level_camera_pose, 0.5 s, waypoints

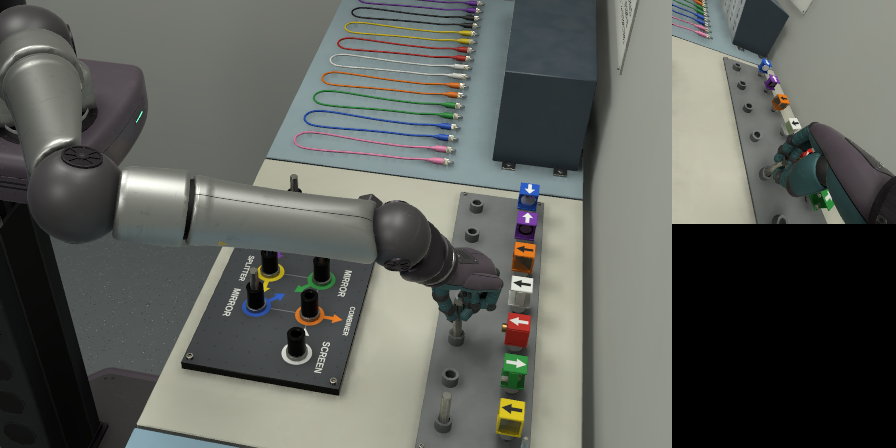R 168 844 834, 5 100 3, 84 -6 54, 3, tips 15 37 124, 24 58 125, 6 51 125, -10 40 61, -21 40 55. Base. Camera 915, 0 64 77, 100 0 0
R542711458505600503584494554003t500500500i500500500m500500500r500500500l500500500 B500500500

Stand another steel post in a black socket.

R524701462505600503584494554000t501510496i498492497m500497499r500501496l500501496
